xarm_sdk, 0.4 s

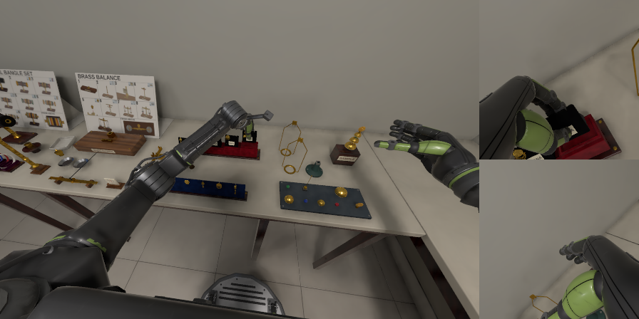R 452 -323 310, 68 70 -20, 72 -70 0, 96, tips 15 -12 123, 21 106 124, 4 106 125, -13 107 122, -28 104 102. L 653 25 120, 14 -16 -98, -99 1 -14, 8, tips 15 -33 124, 24 -56 125, 6 -57 125, -10 -43 56, -22 -42 51. Base. Camera 102 7 553, 68 8 -73, 11 -99 0
right.set_servo_cartesian([451.7, -322.7, 310.1, 178.8, -78.5, 46.9])
right.set_gripper_position(850)
right.move_thumb(14.9, -12.1, 123.1)
right.move_index(21.1, 105.7, 124.2)
right.move_middle(3.9, 106.3, 125.3)
right.move_ring(-12.5, 106.7, 121.6)
right.move_little(-28.2, 104.4, 102.2)
left.set_servo_cartesian([653.3, 25.5, 120.2, -171.6, -8.8, -91.9])
left.set_gripper_position(73)
left.move_thumb(14.9, -33.2, 124.3)
left.move_index(24.0, -56.0, 125.2)
left.move_middle(6.4, -57.0, 125.4)
left.move_ring(-10.4, -43.4, 55.5)
left.move_little(-22.1, -42.0, 50.8)
base.move(0.0, 0.0, 0.0)

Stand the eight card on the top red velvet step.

right.set_servo_cartesian([451.6, -323.0, 309.9, 179.4, -78.5, 46.3])
right.move_thumb(14.9, -12.0, 123.1)
left.set_servo_cartesian([652.7, 24.6, 113.4, -171.8, -7.8, -90.8])
left.set_gripper_position(0)
left.move_thumb(16.0, -44.2, 120.3)
left.move_index(22.9, -51.0, 123.2)
left.move_middle(6.0, -51.9, 123.3)
left.move_ring(-10.6, -43.7, 55.4)
left.move_little(-21.6, -42.0, 50.7)
